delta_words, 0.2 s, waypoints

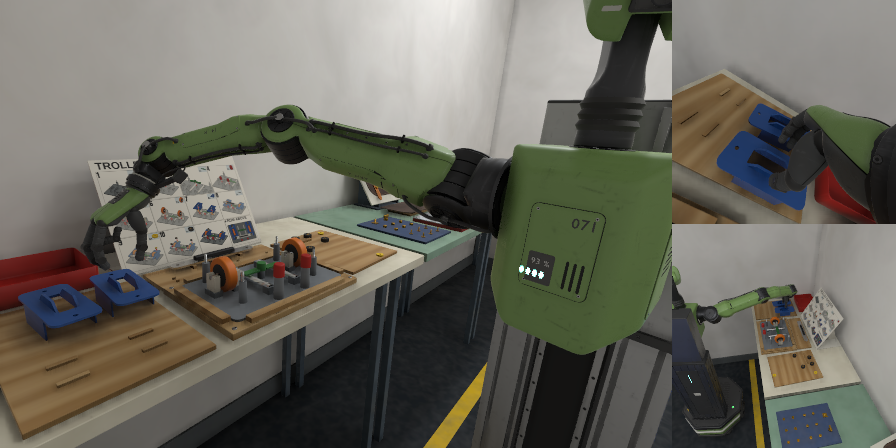R -409 279 684, 6 100 -5, -65 0 -76, 49, tips 15 15 124, 24 79 125, 6 79 125, -10 40 66. Base. Camera 383, 2 26 97, 100 -6 0

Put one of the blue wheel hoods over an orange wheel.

R right 1 down 17 near 3 tipleft 1 close 1t500500500i500500500m500500500r500500499 B500500500
